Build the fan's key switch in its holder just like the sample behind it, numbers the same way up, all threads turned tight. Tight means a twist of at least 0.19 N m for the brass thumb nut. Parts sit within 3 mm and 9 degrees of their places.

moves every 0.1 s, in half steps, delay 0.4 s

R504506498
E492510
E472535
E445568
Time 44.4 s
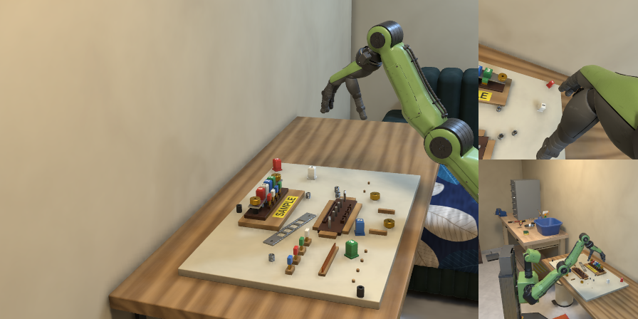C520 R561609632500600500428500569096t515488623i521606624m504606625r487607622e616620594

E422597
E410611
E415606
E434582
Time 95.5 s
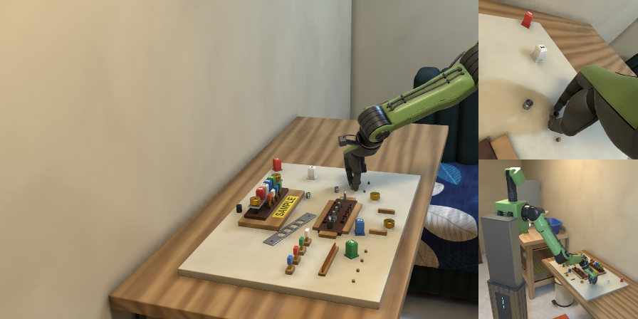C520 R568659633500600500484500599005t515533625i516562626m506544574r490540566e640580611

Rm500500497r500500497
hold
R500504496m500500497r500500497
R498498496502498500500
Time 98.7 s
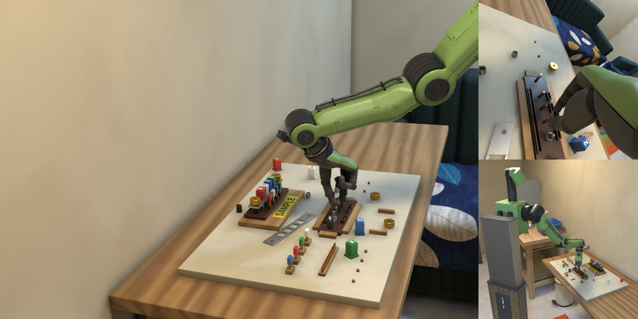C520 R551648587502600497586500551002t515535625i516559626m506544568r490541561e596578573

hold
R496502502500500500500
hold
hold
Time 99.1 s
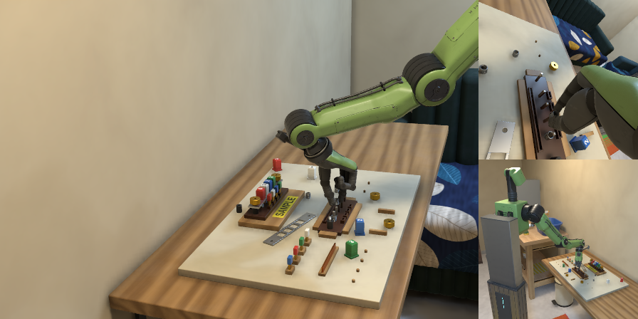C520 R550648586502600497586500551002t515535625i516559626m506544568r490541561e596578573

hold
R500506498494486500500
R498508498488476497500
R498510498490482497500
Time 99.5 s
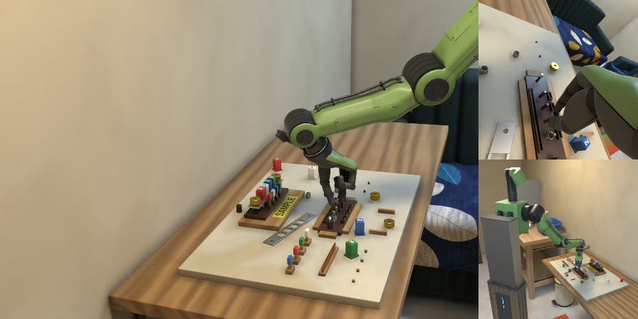C520 R550648587502600497586500551002t515535625i516559626m506544568r490541561e596578573

R496510498
R498510498
R498508498
R498512500500502500500
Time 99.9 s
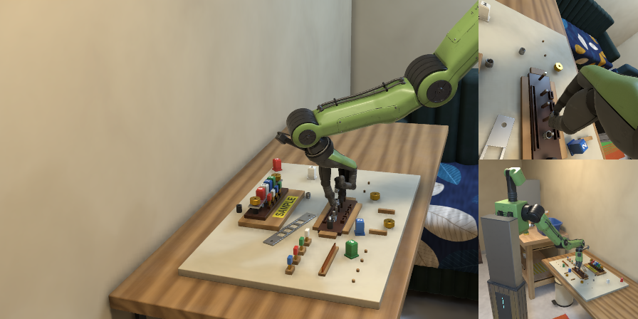C520 R550649587503600492580502560002t515535625i516559626m506544568r490541561e598579574

R498518500
R496520498500504500500
R496520498
R496518498500504500500
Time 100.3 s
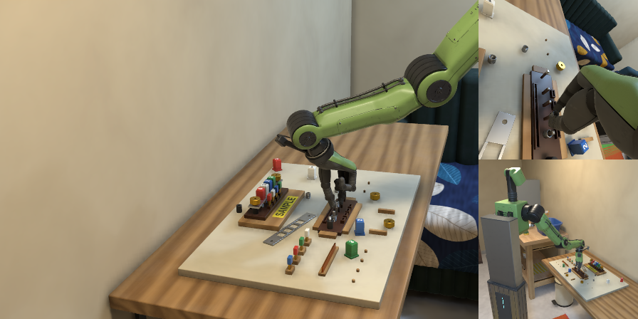C520 R550650586504600491579502561002t515535625i516559626m506544568r490541561e597579573

R498518498500504500500
R496512498
R496508500
hold
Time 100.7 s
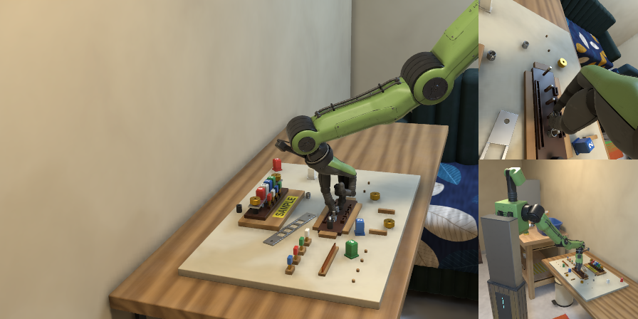C520 R550654586504600491581502559002t515535625i516559626m506544568r490541561e595577572

hold
hold
hold
hold
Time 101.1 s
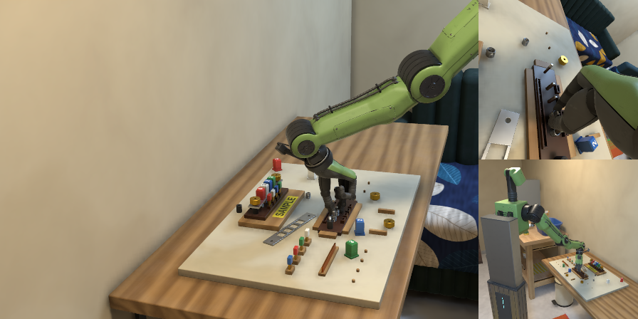C520 R550655586504600491582503558001t515535625i516559626m506544568r490541561e593576571

R496506500
hold
hold
hold
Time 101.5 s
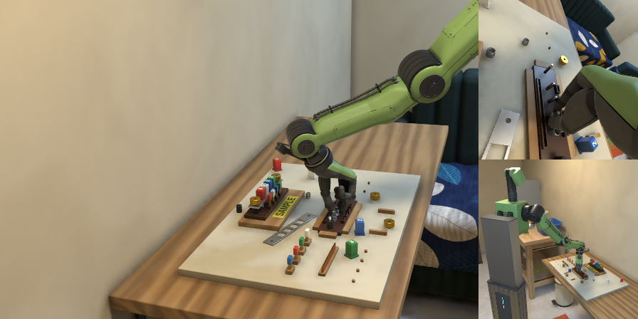C520 R550655586503600491582503558001t515535625i516559626m506544568r490541561e593576571

R496502500t500502499i500498499
Rt500499500i500499500
Rt500498500i500501500
Rt500497500i500503500
Rt500496500i499504500
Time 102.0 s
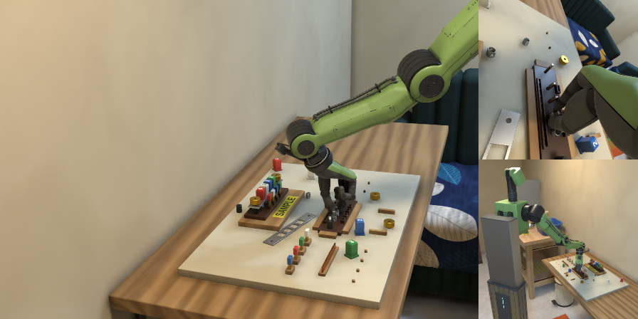C520 R550656586503599491582503558001t515535625i516559626m506544568r490541561e593576571

Rt500495500i499505500m500500502r500500501
Rt500497500m500499503r500499503
Rm500499504r500499504
Rr500499504
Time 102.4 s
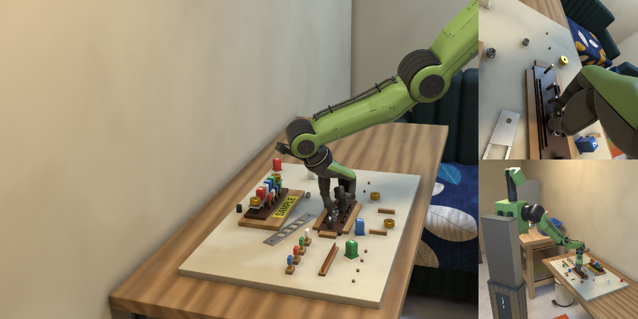C520 R550655586503600491582503558004t515533625i516560626m506544568r490541561e593576571

Rm500500502
R496500498m500501502
R496494498502500500500
R498484500502500498500
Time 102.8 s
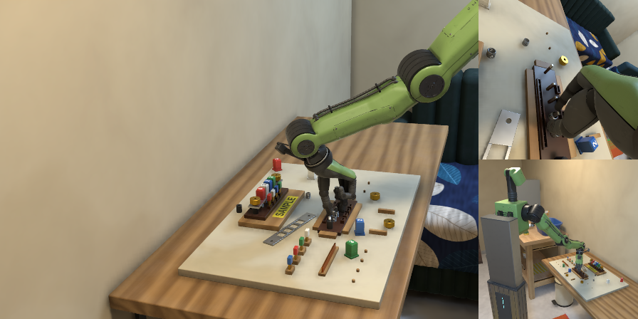C520 R550655586503600491582503558010t515529625i515565626m506543571r490540563e593576571

R498474500502502494500
R494464500501504488500
R492460501495506480500
R492468501495506482500
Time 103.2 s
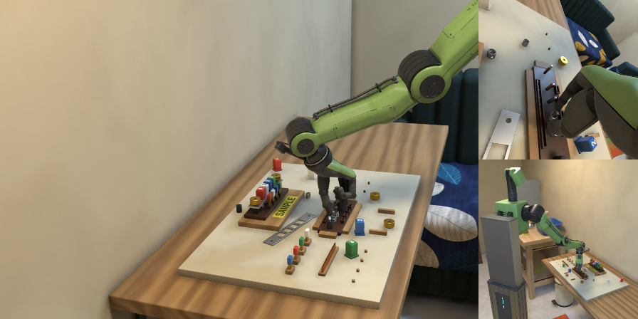C520 R550654586503600491582502558011t515529625i515565626m506544574r490540566e594576572

R494486500497502490500
hold
R500502500500500500500
hold
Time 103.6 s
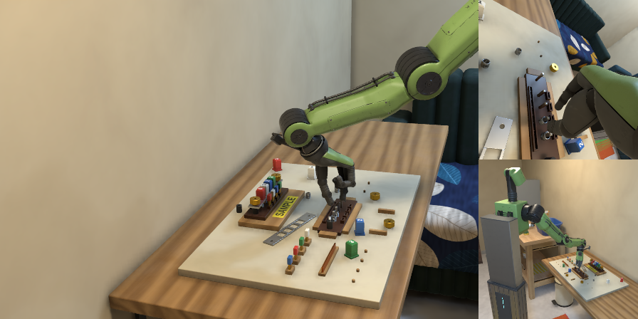C520 R550646586512599490583495555011t515529625i515565626m506544574r490540566e590573572

hold
R500508530502498500500t500497500i500502500
R506512561504496502500
R511514579504494504500
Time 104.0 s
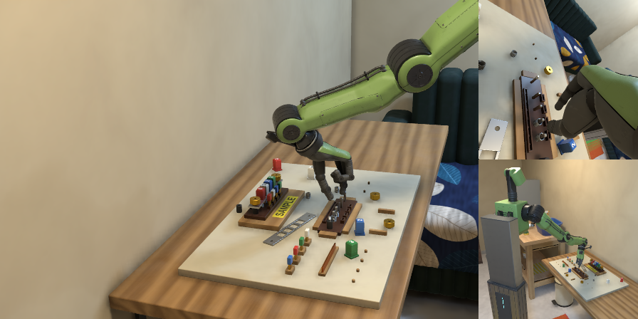C520 R550644586516598489583493555011t515529625i515565626m506544574r490540566e587570571

R512514583504492504500
R512512585506490504500
R512512585506488504500
R512514585506486506500
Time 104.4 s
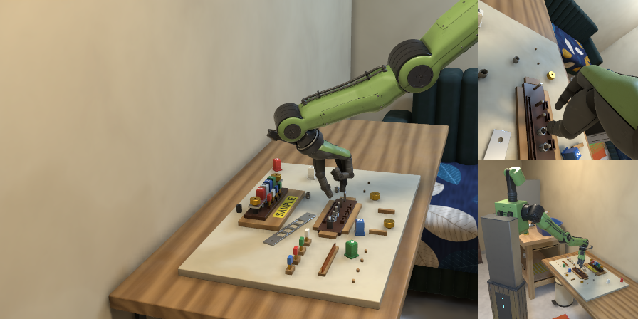C520 R551645593515598490583493555014t515527625i515566626m506544574r490540566e589571575

R512514583508486507500
R513510575508488505500
R510508561506488504500
R504506534
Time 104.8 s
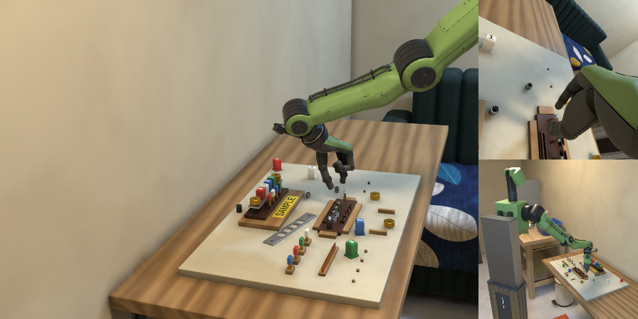C520 R554647611513599494579493561015t515526625i515567626m506544574r490540566e594572584

R499506510
R496504500
hold
R496508500
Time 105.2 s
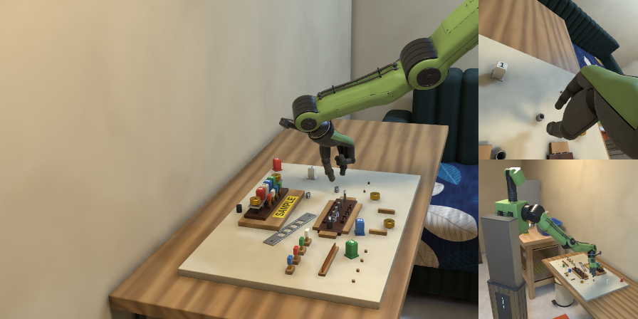C520 R557648627509600500573494568015t515526625i515567626m506544574r490540566e599574592

R498530500501496508500
R498550498503494514500
R500552498501496512500
R496540500497498508500
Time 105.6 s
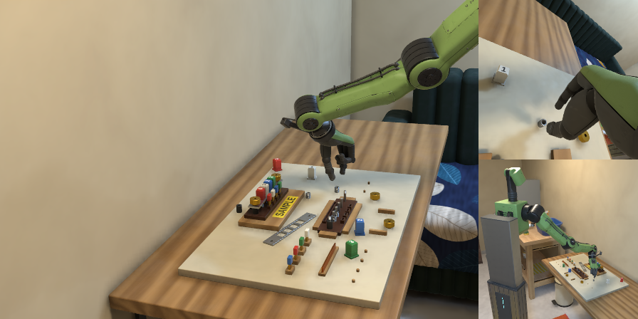C520 R557649629509600500572494569015t515526625i515567626m506544574r490540566e600574593

R494524500
R494512500
hold
hold
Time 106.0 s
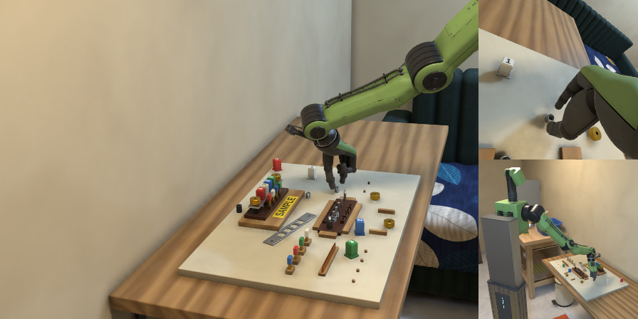C520 R557656629501600501571498571015t515526625i515567626m506544574r490540566e602576592

Rt500506500i500494500
Rt500507500
Ri501493500
Rt500506500i501493500
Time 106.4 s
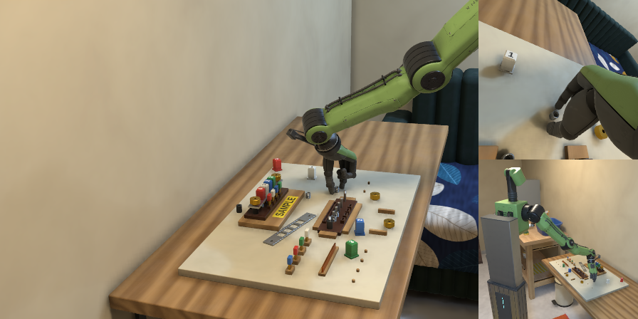C520 R557659629500600500570500571015t515526625i515567626m506544574r490540566e601575591

Rt500505500i501493500
Rt500503500i500496500
Rt501505498i501494498m500499499r500500499
Rm500500497r500501498
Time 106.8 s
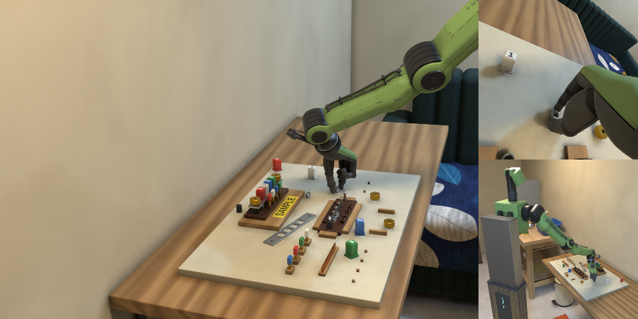C520 R557659628500600500570500571006t515532625i515561626m506544574r490540566e601575591

Rt500505498r500500497
Rm500500497r500500497
R496504500m500500497r500500497
R496496500500500498500
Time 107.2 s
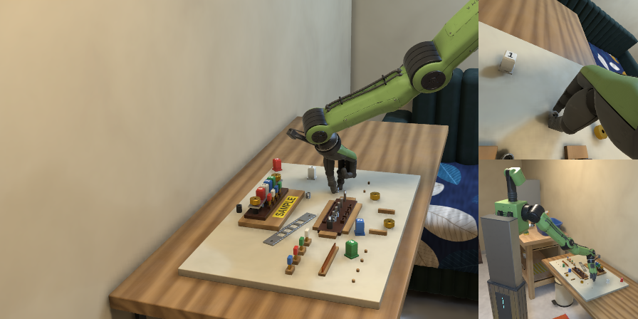C520 R557659629500600500570500571003t515533625i516558627m506544574r490540566e601575591

R496488500502500496500
R496478500502502494500
R494474500501506492500
R494484500
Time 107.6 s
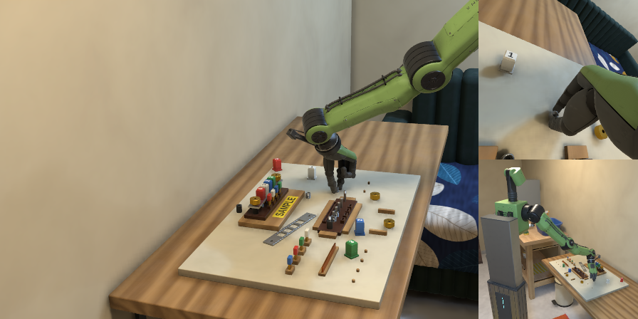C520 R557659629500600500570500571002t515533624i516558626m506544570r490540562e601575591

hold
R498504500500500498500
hold
R496502496
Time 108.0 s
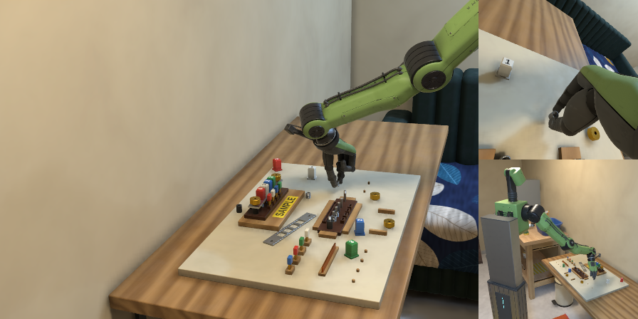C520 R557654628504600501572497570002t515533624i516558626m506544569r490540561e601575592

R490496469502498502500
R486488437502498504500t502505499m500500499r500501500
R486480417500498506500
R488476411499496510500
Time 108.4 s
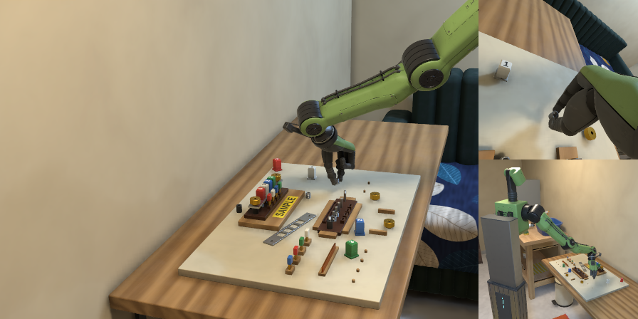C520 R557653628505600501572496569002t515533624i516558626m506544569r490540561e600574592

R490478407497496516500
R490478409497496518500
R490484415493500514500
R491492425494506506500
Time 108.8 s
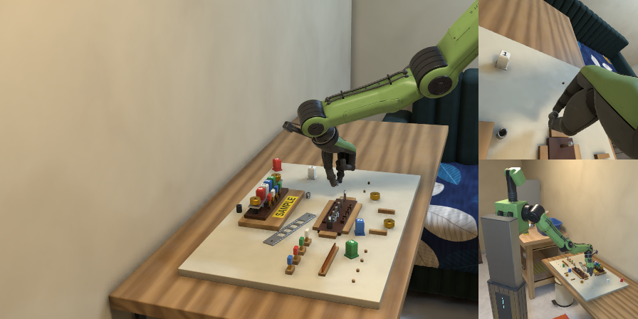C520 R555649617502600501571498570003t515533625i516558626m506544569r490541561e605579590

R489506451494512494500
R489520479497518482500
R492528493499524480500
R494528496501522484500
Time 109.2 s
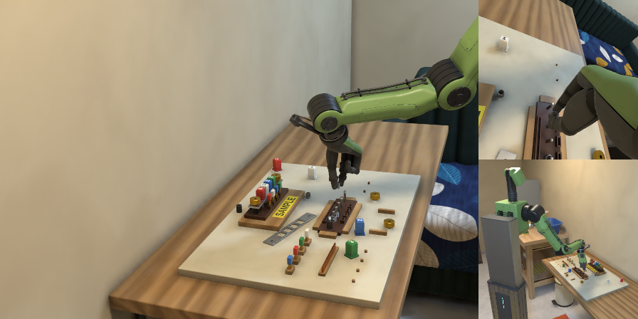C520 R554644599491600498570508571003t516533625i516558626m506544568r490541561e612585586

R498520498503514492500
hold
hold
R498502498
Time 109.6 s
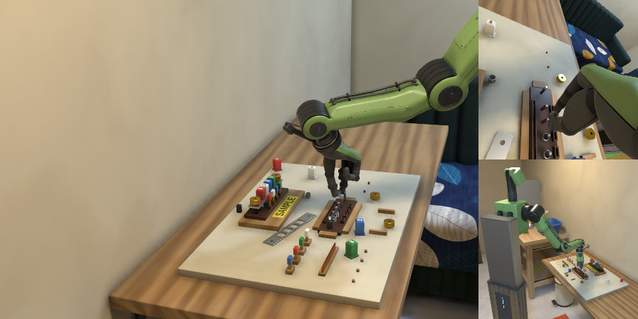C520 R553646592500600497579502562003t516533625i516558626m506544568r490541561e604582579

R498504498500502498500
R496506498504514494500
R496508496509526491500
R496508496507522492500
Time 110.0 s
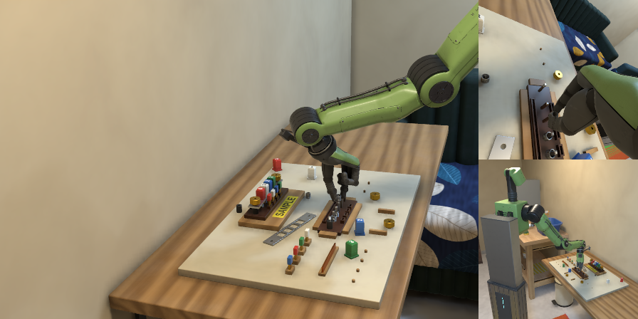C520 R553648592503600498583499556003t516533625i516558626m506544568r490541561e600580577

R496508498
R498508500
R498510500500502500500
R498514500500504500500
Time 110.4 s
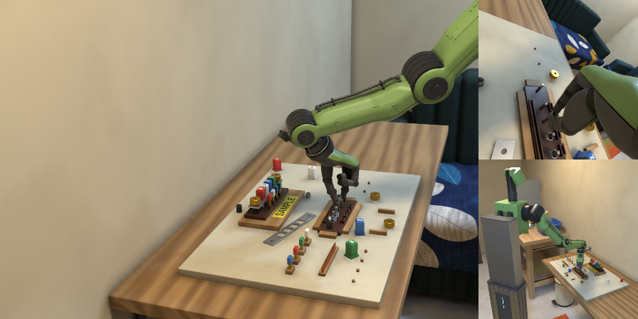C520 R553649592506600500588494548003t516533625i516558626m506544568r490541561e595576575

R496518500500506500500
R494522500500508500500
R496522500500508502500
R498520502
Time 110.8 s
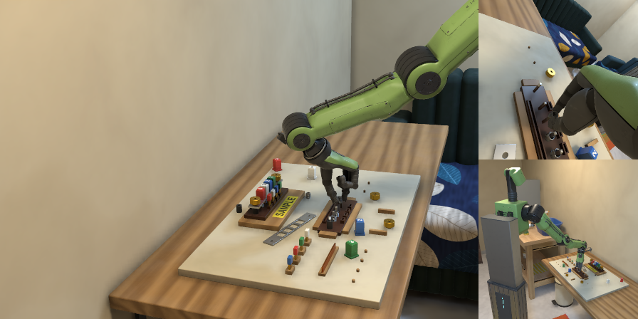C520 R553650592508600501590493544002t516533625i516557626m506544568r490541561e592574573

R498518502500500504500
R496514502
Rt499504499
hold
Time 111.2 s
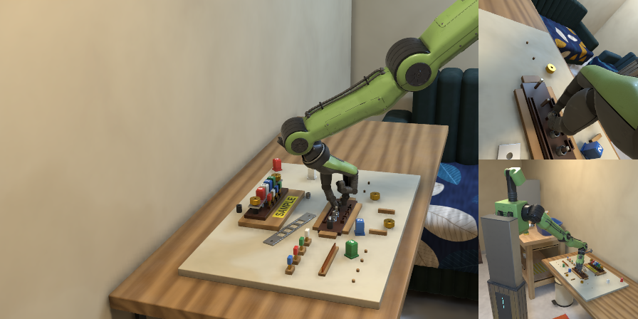C520 R553653592507600500592493539002t516533625i516557626m506544568r490541561e586569571

hold
Rt500502499i500498499
R496504500t501500500i500500501
R496498500500500498500t501499500i500502500
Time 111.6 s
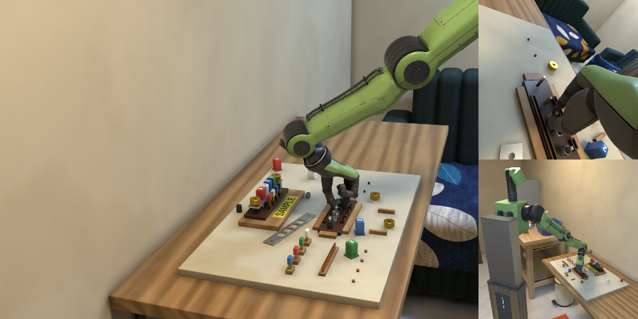C520 R553655592506600500592495539002t516533625i516557626m506544568r490541561e586568571

R496492500500500496500t501497500i500503500
R494482500500500494500t500496500i499504499
R494472500503502492500t500495500i499507500m500500502r500500501
R496464500501504490500t499498500i499505500r500499503
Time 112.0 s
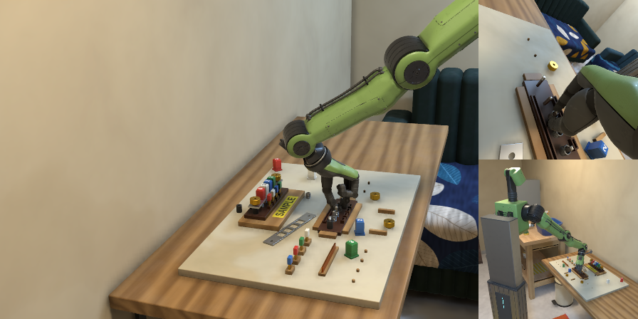C520 R553655592506600500592495539003t515533625i516558626m506544568r490541561e586568571

R496460500501504488500m500500502r500499504
R494474500499504492500m500500502
R496494500500502496500t500501500m500500502r500500502
Rm500500502
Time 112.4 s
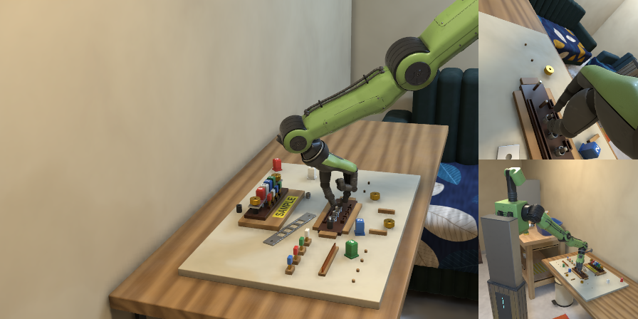C520 R553650592510600501592491538009t515529625i515562626m506544569r490541561e586569572

Rm500500502r500500501
B500500501
Rm500500502 B500500511
B500500529
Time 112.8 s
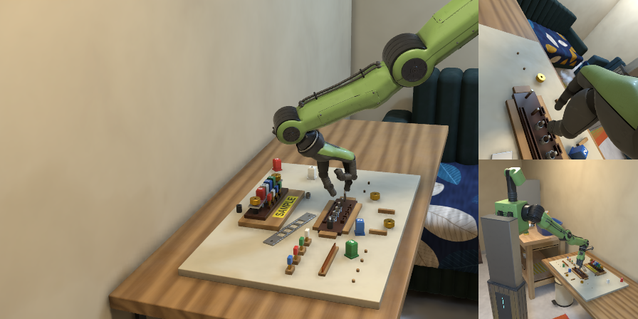C520 R553644592515599500592485536011t515528625i515565626m507544572r490540565e585567572

B500500545
R494504495 B500500551
B500500544
B500500529
